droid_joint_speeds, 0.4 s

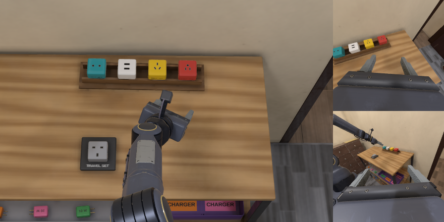R joints 46 -7 -1 136 58 79 46, 307 -199 1061, 48 84 -25, 84 -52 -12, 110. L joints 22 17 -5 110 67 18 73, 537 352 969, 73 -17 -66, -23 -97 -1, 72. Torso joints 489. Base. Camera -64 293 2265, 41 6 -91, 22 -98 4

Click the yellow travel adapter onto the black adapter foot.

[0.00, 0.00, 0.00, 0.00, 0.00, 0.00, -0.01, 0.00, 0.27, 0.49, 0.44, -0.40, 0.49, -0.59, -0.26, 0.35, 0.001, 0.000, 0.000, 0.000]
